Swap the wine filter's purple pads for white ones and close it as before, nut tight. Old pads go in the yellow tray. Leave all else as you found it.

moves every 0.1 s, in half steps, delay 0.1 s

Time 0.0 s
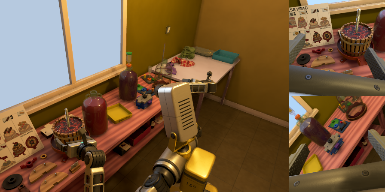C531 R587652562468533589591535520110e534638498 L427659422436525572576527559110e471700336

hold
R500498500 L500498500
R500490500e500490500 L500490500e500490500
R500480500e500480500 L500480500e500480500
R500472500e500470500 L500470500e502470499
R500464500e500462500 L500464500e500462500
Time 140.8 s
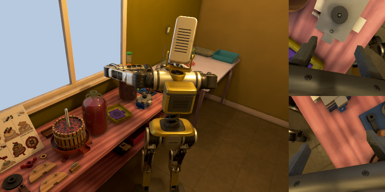C531 R553706654463590476446500584103e619669612 L513708618495599513592510462070e449652586

hold
hold
hold
hold
hold
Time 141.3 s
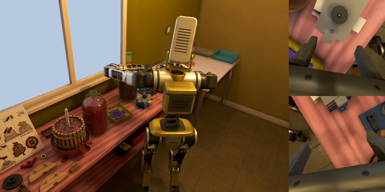C531 R553706654463590476446500584103e619669612 L513708618495599512592510462070e449652586

hold
hold
hold
hold
hold
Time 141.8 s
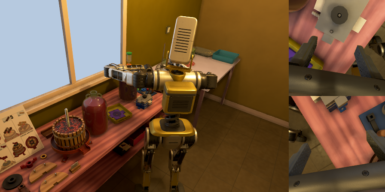C531 R553706654463590476446500584103e619669612 L513709618495599512592510462070e449652586

done
